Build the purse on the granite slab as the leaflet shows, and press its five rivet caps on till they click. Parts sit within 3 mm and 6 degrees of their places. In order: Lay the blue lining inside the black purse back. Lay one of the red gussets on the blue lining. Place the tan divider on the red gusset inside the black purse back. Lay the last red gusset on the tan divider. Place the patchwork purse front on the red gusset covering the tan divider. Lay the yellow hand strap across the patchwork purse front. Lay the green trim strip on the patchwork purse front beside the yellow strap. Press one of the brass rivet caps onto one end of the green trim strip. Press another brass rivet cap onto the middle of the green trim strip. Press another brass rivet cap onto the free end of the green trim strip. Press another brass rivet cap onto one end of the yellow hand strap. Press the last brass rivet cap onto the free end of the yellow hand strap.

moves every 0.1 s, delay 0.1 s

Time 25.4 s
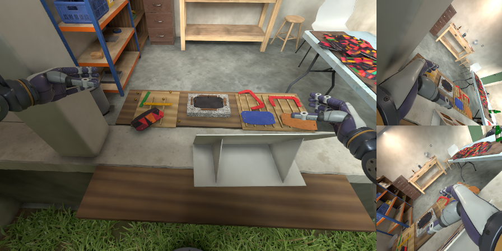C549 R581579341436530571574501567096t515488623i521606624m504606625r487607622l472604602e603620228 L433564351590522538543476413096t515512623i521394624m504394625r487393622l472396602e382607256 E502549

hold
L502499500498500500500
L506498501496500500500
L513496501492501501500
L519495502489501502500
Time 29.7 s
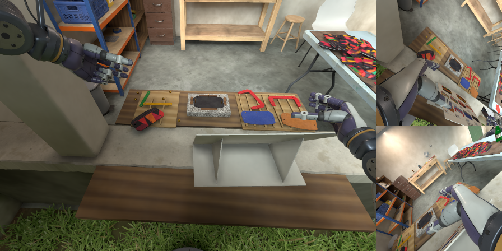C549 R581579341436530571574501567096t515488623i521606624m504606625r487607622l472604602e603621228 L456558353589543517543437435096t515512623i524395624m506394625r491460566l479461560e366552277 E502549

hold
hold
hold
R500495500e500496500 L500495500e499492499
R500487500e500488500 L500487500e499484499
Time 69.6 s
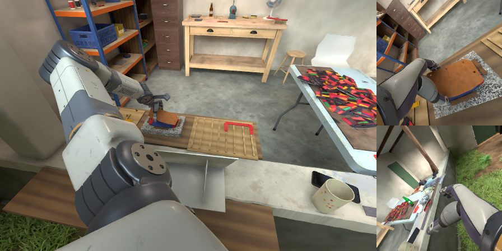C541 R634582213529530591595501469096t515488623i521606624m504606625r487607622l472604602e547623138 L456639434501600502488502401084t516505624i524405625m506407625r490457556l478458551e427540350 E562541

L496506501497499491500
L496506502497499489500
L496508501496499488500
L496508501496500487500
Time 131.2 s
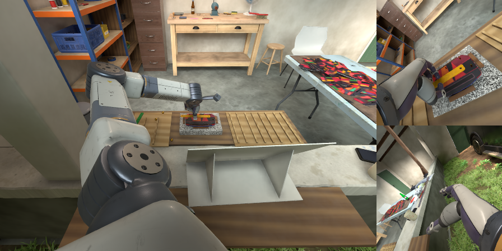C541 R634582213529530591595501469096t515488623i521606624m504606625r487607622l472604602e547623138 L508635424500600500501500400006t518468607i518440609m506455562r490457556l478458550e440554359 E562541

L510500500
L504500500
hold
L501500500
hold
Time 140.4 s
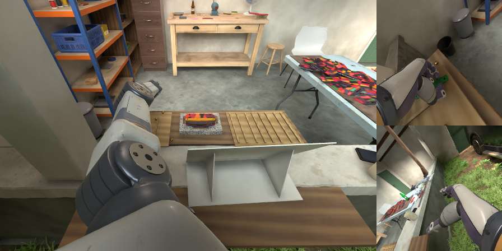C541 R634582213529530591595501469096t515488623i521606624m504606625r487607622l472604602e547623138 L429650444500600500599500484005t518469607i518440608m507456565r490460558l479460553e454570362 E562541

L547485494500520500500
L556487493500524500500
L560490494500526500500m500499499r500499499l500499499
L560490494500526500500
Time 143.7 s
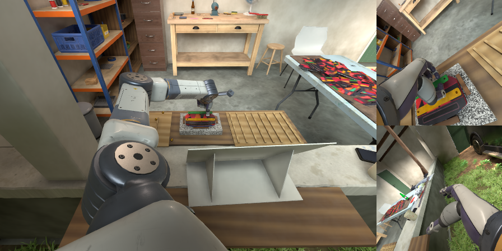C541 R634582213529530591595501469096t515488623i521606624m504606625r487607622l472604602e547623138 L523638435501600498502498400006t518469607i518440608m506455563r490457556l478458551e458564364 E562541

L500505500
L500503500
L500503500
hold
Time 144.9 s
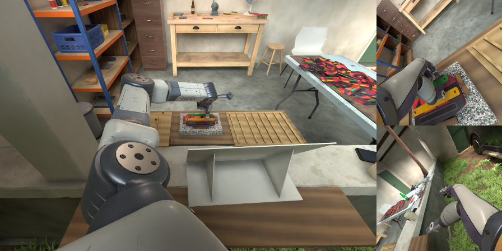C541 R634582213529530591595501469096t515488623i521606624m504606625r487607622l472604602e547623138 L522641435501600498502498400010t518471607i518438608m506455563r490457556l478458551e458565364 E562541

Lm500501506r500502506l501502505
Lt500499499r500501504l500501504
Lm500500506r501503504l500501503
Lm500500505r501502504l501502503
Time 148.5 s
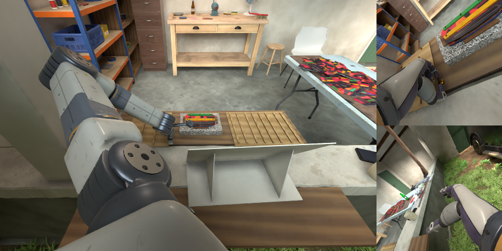C541 R634582213529530591595501469096t515488623i521606624m504606625r487607622l472604602e547623138 L476651398500600500511500401011t518472607i517435608m507457574r490460566l479461559e426543349 E562541

L500508500
hold
hold
Lt500495500i501505500
hold
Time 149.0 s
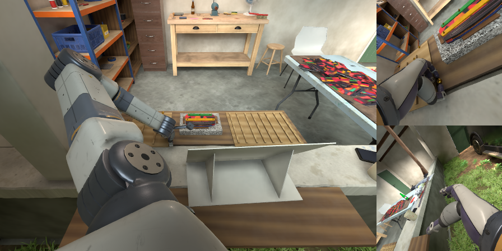C541 R634582213529530591595501469096t515488623i521606624m504606625r487607622l472604602e547623138 L476654398500600500511500401011t518472607i517435608m507457574r490460566l479461559e427544351 E562541

hold
Li500505500
Li500505500
Lt500498499
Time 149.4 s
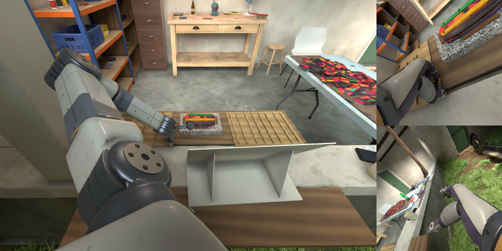C541 R634582213529530591595501469096t515488623i521606624m504606625r487607622l472604602e547623138 L476654398500600500511500401004t518467607i518440608m507457574r490460566l479461559e427544351 E562541

Lt500498498i500502498
Lt501491495i502508495m500500498r500500498l500500498
Lt502485491i503514491m500500497r500500497l501500497
Lt502484491i503515491m500500497
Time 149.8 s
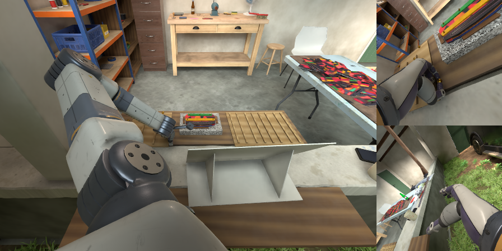C541 R634582213529530591595501469096t515488623i521606624m504606625r487607622l472604602e547623138 L476654398500600500511500401002t518466606i519443607m507457574r490460566l479461559e427544351 E562541

Lt502483491i503516491m500500497r500500497l501499497
Li503517490m500500497r500500497
Lt503483490m500500497l500500498
Lm500500497r500499497l500500498
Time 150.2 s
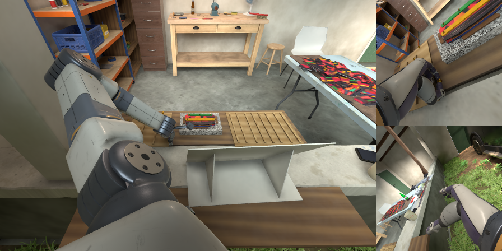C541 R634582213529530591595501469096t515488623i521606624m504606625r487607622l472604602e547623138 L476654398500600500511500401001t517466606i519443607m507457569r490460562l479460555e427544351 E562541

Lt503486492i503513492m500500497l500500498
Lm500500497r500499497l500499498
L500497501m500500497r500499497l500499498
L501489502t502490495i502509495m500500497l500499498
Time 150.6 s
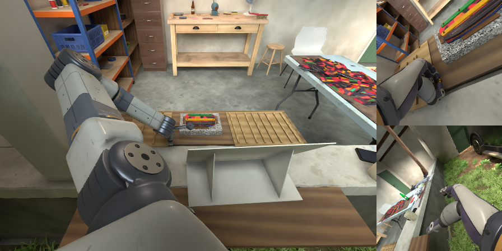C541 R634582213529530591595501469096t515488623i521606624m504606625r487607622l472604602e547623138 L476654398500600500511500401001t517466606i518443608m507457566r490459559l478460553e427544351 E562541

L506480510t501492496i501508496m500499498r500499498
L513473521r500499499l500499499
L521472533m500498499
L526474542
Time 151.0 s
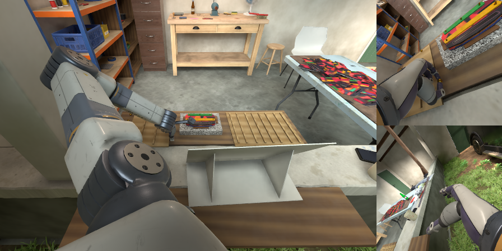C541 R634582213529530591595501469096t515488623i521606624m504606625r487607622l472604602e547623138 L478647402500600500511500401001t518466606i518443608m507456563r490458556l478459551e426543350 E562541

L530478546
L530481549
L529485546t501491496i502509495r500499500
L527488543
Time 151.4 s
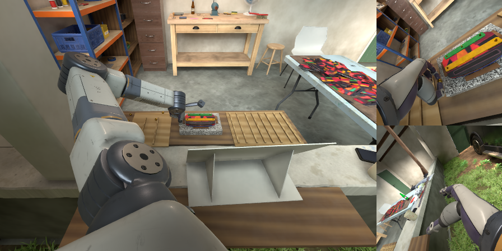C541 R634582213529530591595501469096t515488623i521606624m504606625r487607622l472604602e547623138 L489638419500600500510500401002t518466606i518443608m507455562r490458556l478458551e431547354 E562541

L522493534t501489495i502510494
L515497524t502488494i502511493
L508499514t502487493i502513492
L504499507i503513492
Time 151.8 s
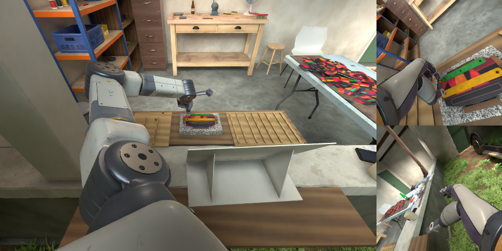C541 R634582213529530591595501469096t515488623i521606624m504606625r487607622l472604602e547623138 L497635433500600499510499401002t517466606i518443608m507455562r490457556l478458551e440554359 E562541

Lt502486493i502514492
hold
hold
hold
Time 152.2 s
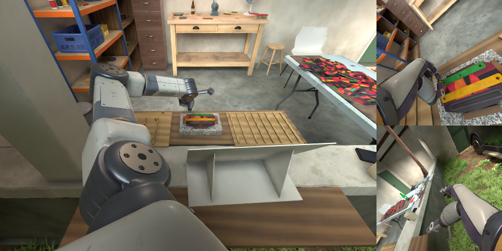C541 R634582213529530591595501469096t515488623i521606624m504606625r487607622l472604602e547623138 L499635435500600500510500401002t517466606i520444608m507455562r490457556l478458551e442555360 E562541

hold
hold
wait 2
L499504500501500500500t504484491i501516489
L498508500t504483491
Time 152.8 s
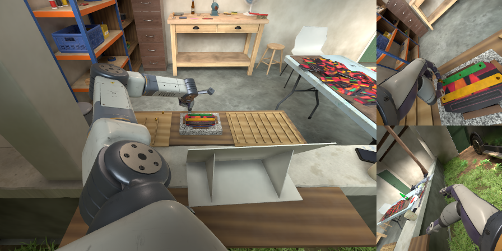C541 R634582213529530591595501469096t515488623i521606624m504606625r487607622l472604602e547623138 L498635435500600500511500401002t517466606i521444608m507455562r490457556l478458551e442555360 E562541

L499510500501500499500
L500508501501500499500t504485492i502514491
L500507500t503489495i501510494r499499499
L499506500r499500499
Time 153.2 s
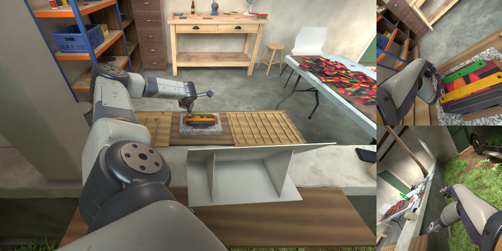C541 R634582213529530591595501469096t515488623i521606624m504606625r487607622l472604602e547623138 L498638435501600502510501401002t517466607i519444608m507455562r490457556l478458551e442556360 E562541

L500506500
L500506500
L501506500
L500507500t502488494i503511493
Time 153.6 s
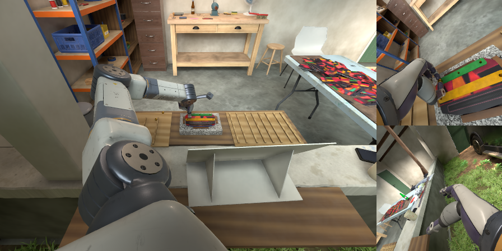C541 R634582213529530591595501469096t515488623i521606624m504606625r487607622l472604602e547623138 L498640435501600502510502401002t519466607i518444608m507455562r489457555l478458551e443557360 E562541

L500508500t502486493i503513492
L501509500t502484492i502515490
L501508500t503482491i499517488
Lt504481490i503518488
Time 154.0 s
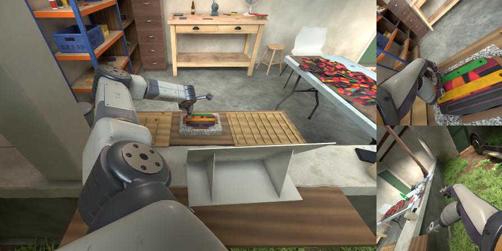C541 R634582213529529591595501469096t515488623i521606624m504606625r487607622l472604602e547623138 L498641435501600502510502401001t518465605i520444607m507455562r489457555l478458551e443557361 E562541

Lt504479489i504519488
Li504519487
hold
hold
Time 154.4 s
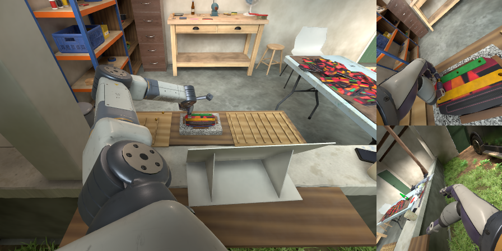C541 R634582213529529591595501469096t515488623i521606624m504606625r487607622l472604602e547623138 L498641435501600503510502401001t518465605i519444607m507455562r489457555l478458551e443557361 E562541

hold
L500504500
L500503500t503484493i503515491
L500501500t501495498i501506497
L500500500t500501500i500499500
L499500500t500503500i500497500
Lt500505500i500495499
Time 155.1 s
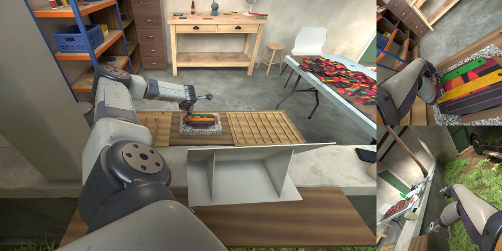C541 R634582213529530591595501469096t515488623i521606624m504606625r487607622l472604602e547623138 L498641435501600502510502401002t518466606i519443607m507455562r489457555l478458551e443557360 E562541

L500500500t500507502i499492500m500501505r500502504l501502504
Lt500506501m500501506r500501503l500501503
Lt500501500i499496501m500502508r500502507l501502506
Lm500501507r500501504
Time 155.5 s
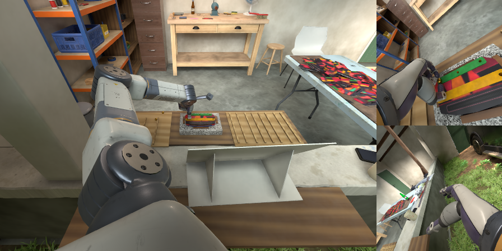C541 R634582213529530591595501469096t515488623i521606624m504606625r487607622l472604602e547623138 L498641435501600502510502401012t518473607i518435607m507456566r490458558l478460553e443557360 E562541

L500499500l500500503
L501493499499500500500t500499500m500500504r500500502l500500502
L501486499498500500500t500495500i500505500r500500504l501501503
L501488499
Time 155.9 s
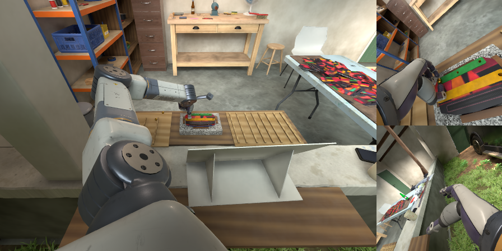C541 R634582213529530591595501469096t515488623i521606624m504606625r487607622l472604602e547623138 L498640435500600501510501401011t518472606i518434608m507457573r490459562l478460557e443557360 E562541

hold
L500500500i501505500
Lt500499500i501505500
Lt500499500i501505500
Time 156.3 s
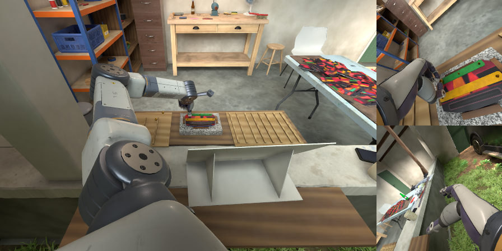C541 R634582213529530591595501469096t515488623i521606624m504606625r487607622l472604602e547623138 L498637434501600500510500401004t518467606i518440608m507457574r490460566l479461560e442556360 E562541

Lt500497500i500505500
Lt500497500i500505500
Lt500497500i500505500
Lt500497500
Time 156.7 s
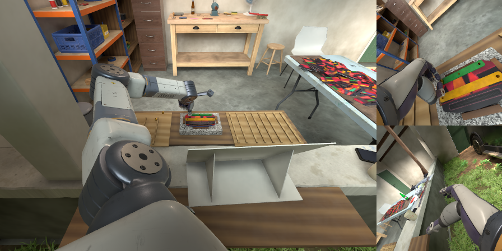C541 R634582213529530591595501469096t515488623i521606624m504606625r487607622l472604602e547623138 L498637434501600500510500401000t518464606i519446608m507457574r490459566l479461560e442556360 E562541

Lt500497500
L500501500t500496500
L500502500t500496500
L500503500t500495500
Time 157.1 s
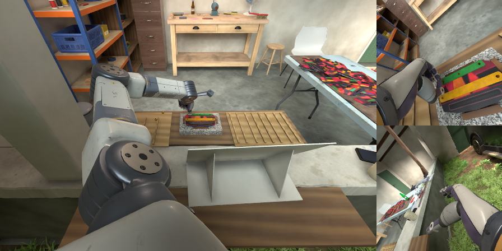C541 R634582213529530591595501469096t515488623i521606624m504606625r487607622l472604602e547623138 L498637434501600500510500401000t518461607i519448608m507457574r490459566l479461560e442556360 E562541

L500503500t500498498i501503498m499500499r500500499l500499499
L500503500m500500497r500500497l500500498
Lt501495496i502507496l500500497
L500503500t502487492i503513491m500500497r500500497l501500497
